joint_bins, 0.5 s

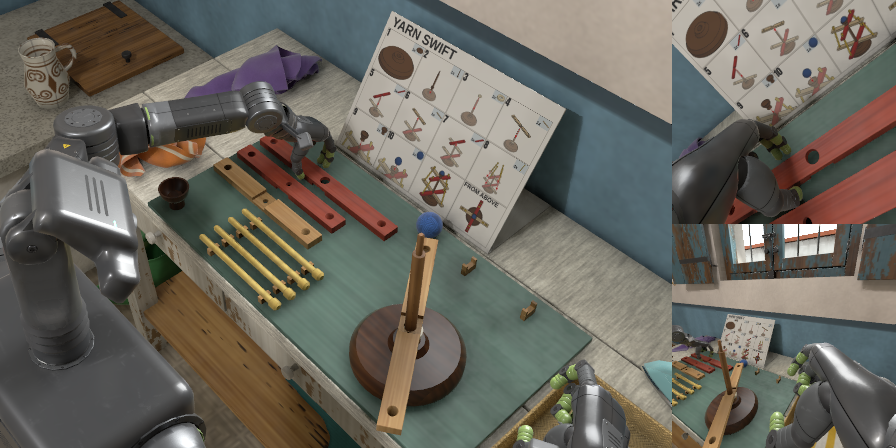R joints 65 108 -49 106 154 -51 -14, 385 -387 325, 13 69 -71, 94 14 31, 33, tips 15 13 110, 15 80 110, 7 43 74, -10 40 66, -21 39 60. L joints 83 43 -83 65 67 -50 26, 676 322 39, 0 0 -100, -100 3 0, 44, tips 15 -17 124, 24 -76 126, 6 -76 125, -10 -40 66, -21 -39 60. Torso joints 238. Base. Camera -108 -576 1119, 48 50 -72, 73 -69 0

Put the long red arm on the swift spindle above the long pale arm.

128 128 128 128 128 128 128 89 128 128 128 128 128 128 128 128 128 128 128 128 128 128 128 125 127 128 127 125 130 131 114 128 127 128 128 129 128 128 129 128 128 128 128 128 128 128 128 128 128 128
